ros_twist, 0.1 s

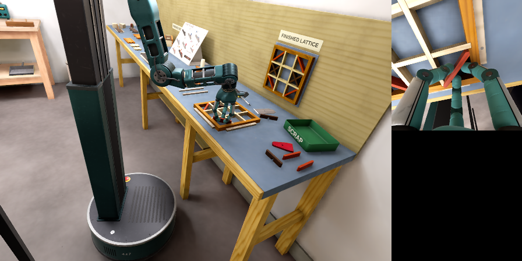R 448 -20 897, -1 -2 -100, -37 -93 2, 17, tips 0 -15 155, 15 9 155, -15 9 155. Base. Camera 216 -885 1393, 11 83 -55, 99 -7 10

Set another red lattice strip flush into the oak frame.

twist: {linear: {x: 0.002, y: 0.001, z: 0.035}, angular: {x: 0.00, y: 0.00, z: 0.00}}
gripper: {position: 0.020}
thumb: {thumb_x: 0.000, thumb_y: -0.010, thumb_z: -0.003}
index: {index_x: 0.012, index_y: 0.006, index_z: 0.000}
middle: {middle_x: -0.020, middle_y: 0.013, middle_z: -0.003}
cmd_vel: {linear: {x: 0.000, y: 0.000}, angular: {z: 0.00}}
